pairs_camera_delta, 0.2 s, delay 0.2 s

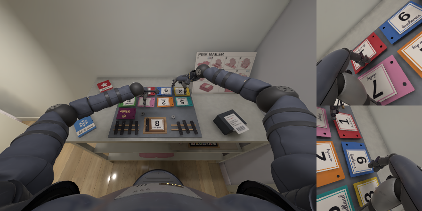R 150 -116 756, -1 61 79, -70 -57 42, 96, tips 15 -9 124, 24 102 125, 6 102 125, -10 40 66, -21 39 59. L -91 -45 750, 0 60 80, -5 80 -60, 96, tips 15 8 124, 24 -102 125, 7 -102 125, -10 -40 66, -21 -39 60. Base. Head 0 52. Camera 616, 0 -61 -79

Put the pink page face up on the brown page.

R: rotation rx=+0.0 ry=+0.0 rz=+0.1 grip=+1 thumb thumb_x=+0 thumb_y=+1 thumb_z=+0 middle middle_x=+0 middle_y=+0 middle_z=+0 ring ring_x=+0 ring_y=+0 ring_z=+0 little little_x=+0 little_y=+0 little_z=+0 | L: position x=+0 y=+7 z=+12 thumb thumb_x=+0 thumb_y=+0 thumb_z=+0 index index_x=+0 index_y=+1 index_z=+0 middle middle_x=+0 middle_y=+0 middle_z=+0 ring ring_x=+0 ring_y=+0 ring_z=+0 little little_x=+0 little_y=+0 little_z=+0 | head pan=+0.0 tilt=-0.1
